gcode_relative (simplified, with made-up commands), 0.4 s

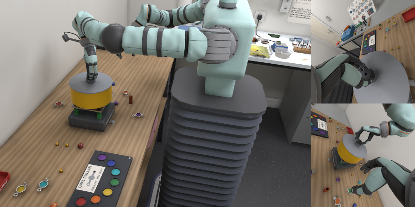R 392 -85 252, 0 0 -100, 83 56 0, 49, tips 13 8 105, 20 70 106, 5 71 105. L 496 94 231, 7 -10 -99, 65 -75 12, 22, tips 14 -21 104, 20 -57 106, 5 -55 105. Base. Camera 99 1081 822, 10 -82 -57, -98 -17 7

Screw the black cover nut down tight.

T1 G91 G1 X0.1 Y0.5 Z0.0 A0.0 B0.0 C0.0 S49.8
T2 G91 G1 X0.5 Y0.2 Z-0.1 A0.2 B-0.1 C-38.3 S24.4
T2 M100 (thumb) -1.0 17.7 4.8
T2 M100 (index) 0.2 -9.8 2.6
T2 M100 (middle) -0.1 -7.1 2.0
